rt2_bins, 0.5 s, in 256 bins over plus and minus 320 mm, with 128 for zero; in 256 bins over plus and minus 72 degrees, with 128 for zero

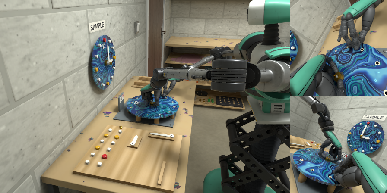R 512 14 58, 24 60 -76, 63 51 59, 0, tips 14 42 123, 22 49 125, 4 49 125, -12 50 122, -28 90 109. L 552 115 42, 0 1 -100, -68 74 1, 11, tips 19 -28 107, 18 -64 108, 7 -45 62, -10 -43 56, -22 -42 51. Base. Camera 349 1050 528, 23 -88 -42, -97 -25 0

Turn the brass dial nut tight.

0 128 128 128 128 128 128 255 128 128 128 128 128 128 128 128 128 128 128 128 128 128 128 128 129 130 128 128 154 221 128 132 130 127 123 130 128 128 128 128 128 128 128 128 128 128 128 128
